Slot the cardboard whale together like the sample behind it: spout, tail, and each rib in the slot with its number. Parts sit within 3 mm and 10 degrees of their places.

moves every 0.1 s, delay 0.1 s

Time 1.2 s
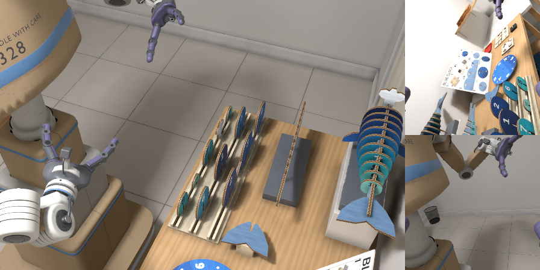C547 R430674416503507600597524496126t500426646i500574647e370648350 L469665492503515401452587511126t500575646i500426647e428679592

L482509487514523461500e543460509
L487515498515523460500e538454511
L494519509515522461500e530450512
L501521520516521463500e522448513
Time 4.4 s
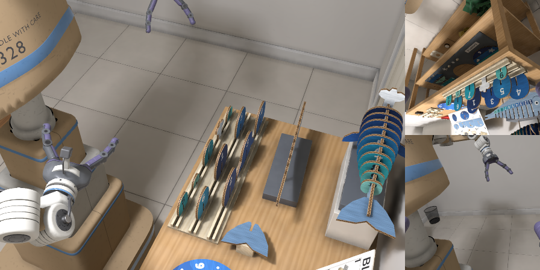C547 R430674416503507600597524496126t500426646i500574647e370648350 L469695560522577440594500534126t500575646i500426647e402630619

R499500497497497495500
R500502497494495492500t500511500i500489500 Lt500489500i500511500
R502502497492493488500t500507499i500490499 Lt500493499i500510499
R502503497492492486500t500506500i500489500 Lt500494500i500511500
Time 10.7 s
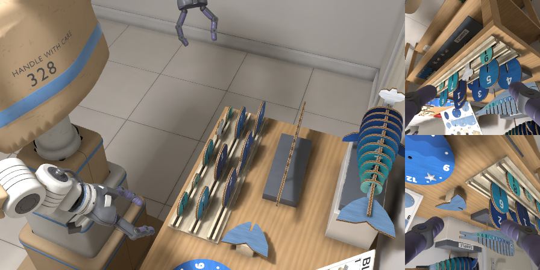C547 R468698378561575526461500592059t500462646i500537647e389622324 L497695537521577440594500533075t500546646i500455647e432630596

B525493499
L497498501 B516496499
B507498499
hold
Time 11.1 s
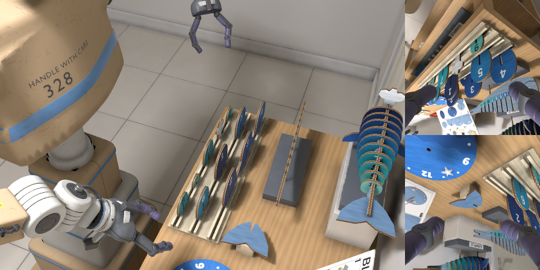C547 R475698372561575526461500592059t500462646i500537647e395622319 L504695531521577439595500533075t500546646i500455647e438630591

hold
hold
hold
L500502493501503500500t500493500i500507500
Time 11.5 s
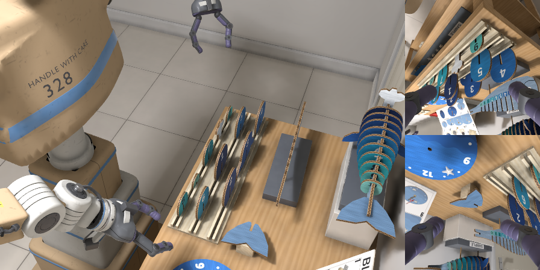C547 R475698372561575526461500592059t500462646i500537647e395622319 L504695531521577439595500533075t500546646i500455647e438630591

L500507485501506500500t500488500i500512500
L501513475502510500500t500488500i500512500
L502517467503513500500t500488500i500512500
L502520461503516499500t500488500i500512500
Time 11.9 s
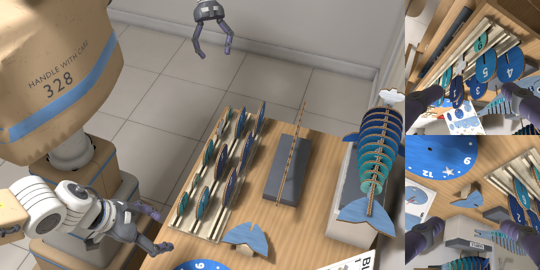C547 R475698372561575526461500592059t500462646i500537647e395622319 L505699523514578439598500522053t500535646i500465647e450630590

L502522458503517499500t500488500i500512500
L502522458504517499500t500487500i500513500
L502522458504517500500t500498499i500502499
L503522457503517500500t500491497i500514496
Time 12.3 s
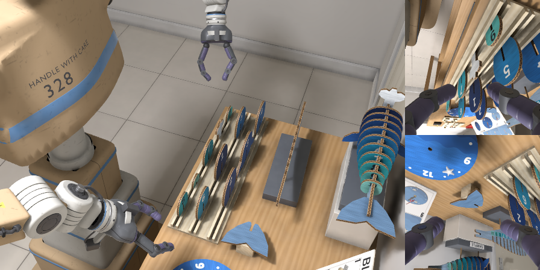C547 R475698372561575526461500592059t500462646i500537647e395622319 L507709506499581442600499497025t500520646i500479647e474631581

L503523457503517499500t500497500i500505500
L502520461503515499500t500489497i500516495
L501518465503514499500t500481492i500527487e537506458
L500513473503510499500t500497499i500505498
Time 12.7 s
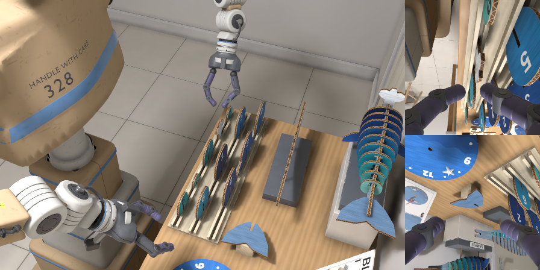C547 R475698372561575526461500592059t500462646i500537647e395622319 L508719488485584447596500473007t500513644i500489644e493635564

L501508482502507499500t500507504i500490505
L500503493t500508504
hold
L499498501
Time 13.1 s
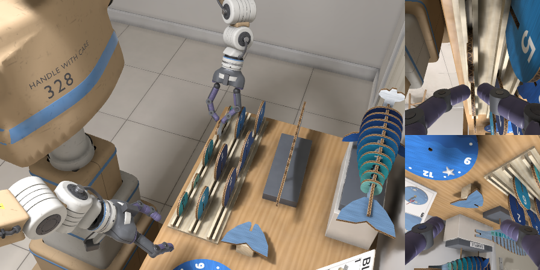C547 R475698372561575526461500592059t500462646i500537647e395622319 L509723482481585451593500464012t500515646i500486646e497636558

Li500499500
L499499500
hold
L498502498
L496509494
